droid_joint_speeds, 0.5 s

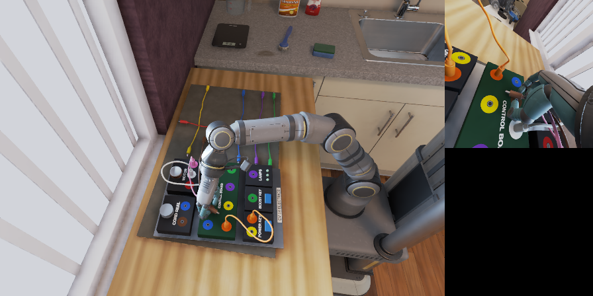R joints 3 30 24 59 20 73 -50, 524 207 950, -11 5 -99, 40 92 0, 10, tips 15 23 90, 15 56 91, 6 36 63. Torso joints 356. Base. Camera 448 507 1623, 9 -61 -79, -99 -14 -1

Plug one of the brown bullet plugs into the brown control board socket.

[0.00, 0.00, 0.00, 0.00, 0.00, 0.00, 0.00, 0.98, 0.000, 0.011, 0.000, 0.003, -0.015, 0.001, 0.000, 0.000, 0.000, 0.000, 0.000, 0.000, 0.000]
